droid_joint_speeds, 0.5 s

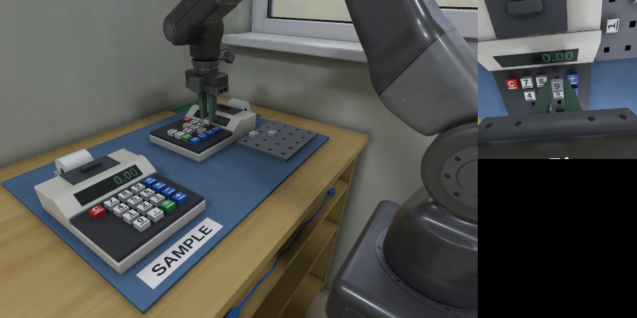R joints 5 50 70 0 60 83, 637 -116 85, 0 0 -100, -100 -4 0, 19. Torso joints 414. Base. Camera 113 409 377, 54 -68 -50, -78 -62 1

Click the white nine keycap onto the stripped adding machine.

[0.00, 0.04, 0.01, 0.00, -0.05, 0.00, 1.00, 0.000, 0.000, 0.000, 0.000]
